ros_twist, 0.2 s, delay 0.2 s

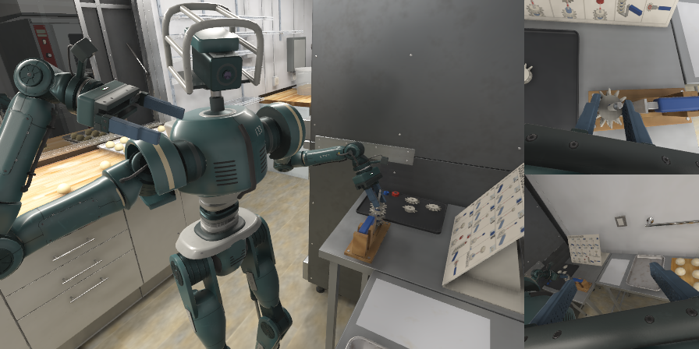R 230 -243 553, 67 64 -37, 67 -74 -8, 110. L 280 488 112, 57 -1 -82, -2 -100 0, 34. Base. Camera 721 -463 677, -68 60 -41, 68 73 -5

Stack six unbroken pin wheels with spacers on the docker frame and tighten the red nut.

right_twist: {linear: {x: 0.000, y: 0.000, z: 0.000}, angular: {x: 0.00, y: 0.00, z: 0.00}}
right_gripper: {position: 0.110}
left_twist: {linear: {x: 0.000, y: 0.000, z: 0.000}, angular: {x: 0.00, y: 0.00, z: 0.00}}
left_gripper: {position: 0.048}
cmd_vel: {linear: {x: 0.000, y: 0.000}, angular: {z: 0.00}}
